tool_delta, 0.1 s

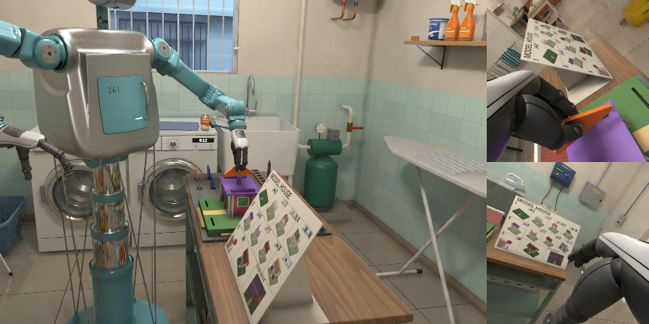R -467 320 985, 33 92 21, 94 -30 -18, 96, tips 15 -12 123, 21 106 124, 4 106 125. L -1 436 1464, 0 100 -2, -35 2 93, 2, tips 16 -37 124, 23 -54 125, 6 -54 125. Base. Camera 1450, 1 27 96, 100 -4 0

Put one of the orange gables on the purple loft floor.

R500500500500500500500t500500500 L495467514501500515498t501492497i499505498m501503498 B500500500
